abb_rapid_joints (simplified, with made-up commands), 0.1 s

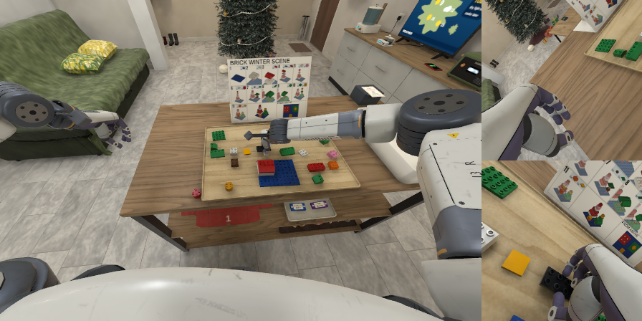R joints 94 21 -122 88 52 -46 82, 634 -55 821, 0 -1 -100, 99 17 0, 15, tips 17 25 107, 17 67 108, 6 43 68, -10 40 60, -21 39 55. L joints 62 95 -59 116 85 -56 15, 469 429 991, 0 0 -100, -99 17 0, 16, tips 15 -31 124, 24 -62 126, 6 -62 125, -10 -40 66, -22 -39 60. Torso joints 658. Base. Head 5 51. Camera 126 7 1363, 62 6 -78, 9 -100 0
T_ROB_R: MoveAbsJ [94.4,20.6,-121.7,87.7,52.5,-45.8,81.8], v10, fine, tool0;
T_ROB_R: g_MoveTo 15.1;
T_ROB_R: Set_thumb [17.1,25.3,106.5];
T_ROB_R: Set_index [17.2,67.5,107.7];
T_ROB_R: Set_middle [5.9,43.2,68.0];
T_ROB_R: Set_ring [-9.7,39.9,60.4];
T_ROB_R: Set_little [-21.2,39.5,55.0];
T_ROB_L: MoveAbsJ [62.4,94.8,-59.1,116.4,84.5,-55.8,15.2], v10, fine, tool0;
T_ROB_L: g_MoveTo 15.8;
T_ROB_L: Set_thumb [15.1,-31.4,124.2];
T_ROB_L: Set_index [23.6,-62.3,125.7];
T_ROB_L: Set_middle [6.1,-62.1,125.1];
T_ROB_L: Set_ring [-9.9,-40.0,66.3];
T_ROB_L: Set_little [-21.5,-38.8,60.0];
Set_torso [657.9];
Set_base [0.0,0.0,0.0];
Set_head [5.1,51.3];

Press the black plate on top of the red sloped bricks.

T_ROB_R: MoveAbsJ [95.5,21.0,-121.1,88.4,53.8,-46.5,80.9], v80, fine, tool0;
T_ROB_R: g_MoveTo 0.2;
T_ROB_R: Set_thumb [17.1,31.2,104.4];
T_ROB_R: Set_index [18.2,60.5,105.5];
T_ROB_R: Set_middle [6.9,43.2,65.9];
T_ROB_R: Set_ring [-9.7,40.0,58.2];
T_ROB_R: Set_little [-20.3,40.2,54.2];
T_ROB_L: Set_thumb [15.4,-31.7,124.5];
T_ROB_L: Set_index [23.6,-62.2,125.7];
T_ROB_L: Set_middle [6.1,-62.9,125.7];
T_ROB_L: Set_ring [-9.9,-40.0,66.4];
T_ROB_L: Set_little [-21.4,-39.4,59.7];
Set_base [-0.1,0.0,0.0];
